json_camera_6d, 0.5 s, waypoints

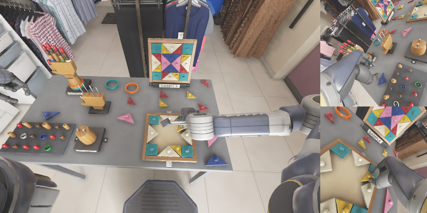R 107 82 634, 0 57 82, 4 -82 57, 1, tips 15 35 124, 16 57 125, 7 45 63, -10 43 56, -22 42 51. L -514 -37 510, 0 58 82, -60 65 -46, 14, tips 15 -27 124, 15 -68 125, 7 -44 74, -10 -40 66, -21 -39 59. Base. Head 2 55. Camera 617, 0 -57 -82
{"right": {"position": [0.107, 0.082, 0.634], "rotation": [-0.999, -0.028, 0.021, 0.035, -0.819, 0.573], "gripper": 0.001, "thumb": [0.015, 0.035, 0.124], "index": [0.016, 0.057, 0.125], "middle": [0.007, 0.045, 0.063], "ring": [-0.010, 0.043, 0.056], "little": [-0.022, 0.042, 0.051]}, "left": {"position": [-0.514, -0.037, 0.510], "rotation": [0.797, 0.491, -0.351, -0.603, 0.652, -0.459], "gripper": 0.014, "thumb": [0.015, -0.027, 0.124], "index": [0.015, -0.068, 0.125], "middle": [0.007, -0.044, 0.074], "ring": [-0.010, -0.040, 0.066], "little": [-0.021, -0.039, 0.059]}, "base": [0.000, 0.000, 0.000], "head": [0.033, 0.957]}

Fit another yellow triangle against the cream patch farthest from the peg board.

{"right": {"position": [0.109, 0.082, 0.635], "rotation": [-0.999, 0.032, -0.017, -0.036, -0.817, 0.575], "gripper": 0.000, "thumb": [0.015, 0.040, 0.123], "index": [0.017, 0.052, 0.124], "middle": [0.007, 0.044, 0.066], "ring": [-0.010, 0.041, 0.059], "little": [-0.021, 0.041, 0.053]}, "left": {"position": [-0.514, -0.037, 0.510], "rotation": [0.795, 0.495, -0.349, -0.606, 0.650, -0.459], "gripper": 0.014, "thumb": [0.015, -0.026, 0.124], "index": [0.015, -0.068, 0.125], "middle": [0.007, -0.044, 0.074], "ring": [-0.010, -0.040, 0.066], "little": [-0.021, -0.039, 0.059]}, "base": [0.000, 0.000, 0.000], "head": [0.021, 0.958]}
